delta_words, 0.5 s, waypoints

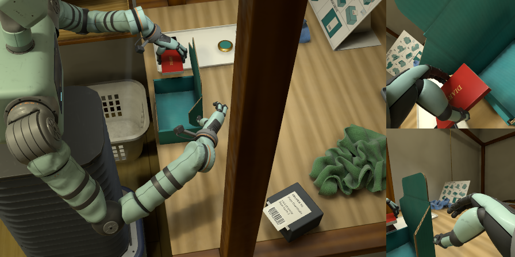R 31 1110 915, -24 53 82, 80 -36 47, 48, tips 13 9 105, 18 70 105, 4 70 105. L -90 1163 1187, 1 100 1, -99 1 -12, 66, tips 13 -3 104, 18 -81 105, 3 -82 105. Base. Camera 2082, -1 79 61, 100 1 0

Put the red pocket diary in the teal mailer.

R near 1 open 1t500500500i500500499m500500500 L right 20 down 24 near 104 tipleft 1 close 15t502470496i499521500m500511500 B500500500
